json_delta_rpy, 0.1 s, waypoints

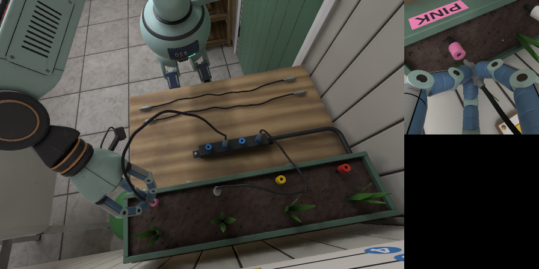R 671 -207 944, 43 34 -84, 63 55 55, 6, tips 0 -8 144, 12 5 146, -10 5 146. Base. Camera 747 -68 1353, -40 4 -92, 28 96 -8

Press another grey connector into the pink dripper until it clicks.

{"arm": {"position": {"x": 0.0, "y": -1.4, "z": -1.0}, "rotation": {"roll": -0.3, "pitch": 0.1, "yaw": 0.0}, "grip": 0.12, "thumb": {"thumb_x": 0.0, "thumb_y": 17.0, "thumb_z": -11.0}, "index": {"index_x": -30.1, "index_y": -14.1, "index_z": -23.0}, "middle": {"middle_x": 30.9, "middle_y": -11.3, "middle_z": -23.1}}, "base": {"forward": 0.2, "left": 0.0, "turn_left": 0.0}}
